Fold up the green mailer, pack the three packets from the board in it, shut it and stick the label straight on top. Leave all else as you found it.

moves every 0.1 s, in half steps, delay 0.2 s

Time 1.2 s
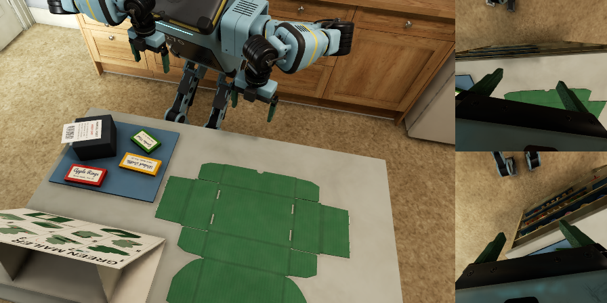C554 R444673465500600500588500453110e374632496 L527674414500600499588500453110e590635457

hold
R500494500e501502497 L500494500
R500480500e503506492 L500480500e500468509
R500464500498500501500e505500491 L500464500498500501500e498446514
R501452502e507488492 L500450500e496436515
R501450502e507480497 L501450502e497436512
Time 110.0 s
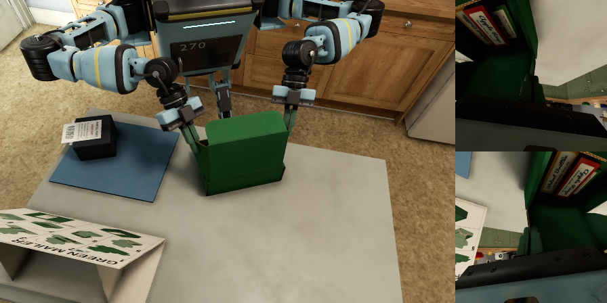C554 R490665370538574444579505561002e391627414 L550664385495574433599495488002e612627472

R521512521492554488500e576492479 L470510506486448507500
R516514519488540488500 L475512508482462504500
R506520517480516492500 L484518512478484500500
R500522518477502493500 L488520517475498494500
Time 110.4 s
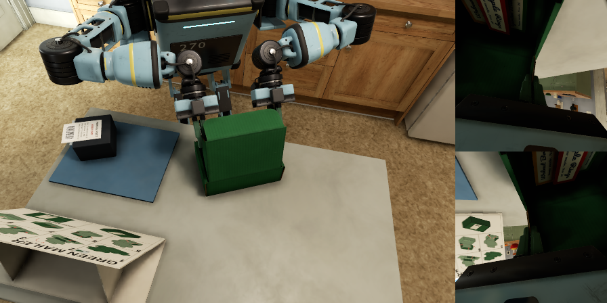C554 R493666374520566428596500527002e404626409 L545666387519567428597500526002e603626461

R500524518475498494500 L489522519476502492500
R499524516475498494500 L490522516476504492500
R498526514473498495500 L491524513474504493500e494524492
R500526513473500495500 L491524513474502493500e490524489
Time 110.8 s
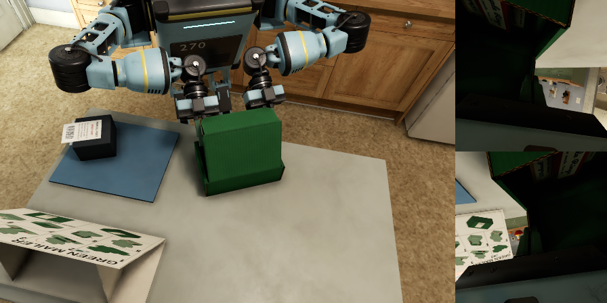C554 R493670378519550415598496519002e408631408 L543669390528550418594503534002e600630458

R500526513474500497500 L491524513477502493500e488528488
R501520511481498498500 L491520509482504495500e488522490
R503512505491498500500
L494504501
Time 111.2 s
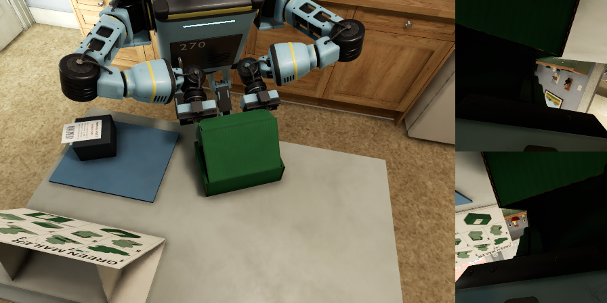C554 R493675381521527406598494521002e411637407 L542675394530527409594505533002e598636456

hold
R503504501
L494504501502502499540
L494504501502502499540
L496502500503504501540
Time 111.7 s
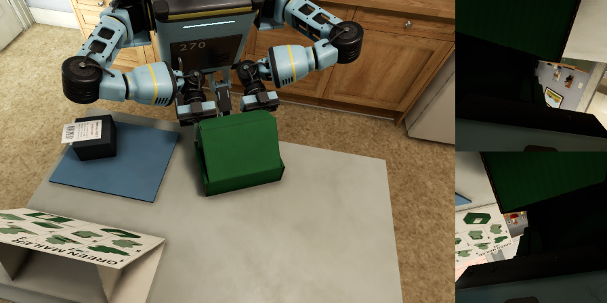C554 R493676382522525406598494521002e412639406 L542675394530525408595505532002e597638455

L501500497503502501540
L504500498502500499527
hold
hold
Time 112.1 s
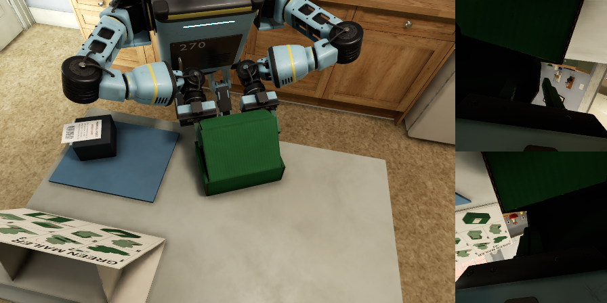C554 R493676382522525406598494521002e412639406 L541676394529526408595505531048e597638455

hold
L496496511
L492492530499502498500
L500490547507500501500
L518490556520494504500e519484517
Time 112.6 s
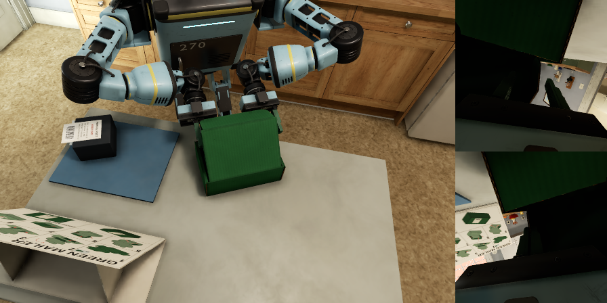C554 R493676382522525406598495521002e412639406 L541675395529526408595504531060e597638455

L543496548533488508500e536476534
L568506531547480515500e554478552
L570504517549488514500e559480562
L552488506541506511500e555472567
